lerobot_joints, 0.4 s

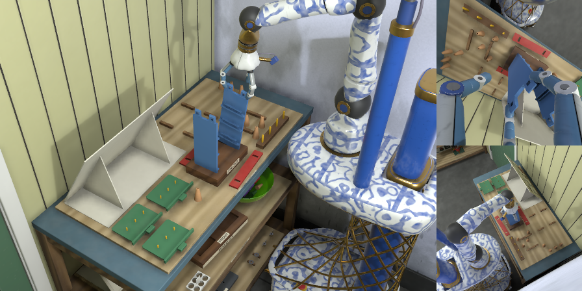R joints 10 -4 31 115 -1 62 -68, 396 122 301, 11 -1 -99, 1 100 -1, 77, tips 0 -43 147, 42 24 147, -41 24 147. Torso joints 581. Base. Camera -297 1341 1290, 40 -63 -67, -84 -54 0
{"j1.pos": 10.2, "j2.pos": -3.6, "j3.pos": 30.8, "j4.pos": 115.3, "j5.pos": -1.1, "j6.pos": 61.9, "j7.pos": -68.3, "grip.pos": 54, "thumb_x.pos": 0.0, "thumb_y.pos": -43.5, "thumb_z.pos": 146.5, "index_x.pos": 41.5, "index_y.pos": 24.1, "index_z.pos": 146.7, "middle_x.pos": -41.3, "middle_y.pos": 24.4, "middle_z.pos": 146.7, "t1.pos": 581.3, "forward.pos": 0.0, "left.pos": 0.0, "turn_left.pos": 0.0}

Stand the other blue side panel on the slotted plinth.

{"j1.pos": 10.1, "j2.pos": -1.7, "j3.pos": 30.9, "j4.pos": 115.1, "j5.pos": -1.6, "j6.pos": 61.4, "j7.pos": -68.0, "grip.pos": 44, "thumb_x.pos": 0.0, "thumb_y.pos": -43.6, "thumb_z.pos": 146.6, "index_x.pos": -5.4, "index_y.pos": 18.5, "index_z.pos": 130.6, "middle_x.pos": 3.7, "middle_y.pos": 17.3, "middle_z.pos": 131.7, "t1.pos": 581.3, "forward.pos": 0.0, "left.pos": -0.1, "turn_left.pos": 0.0}
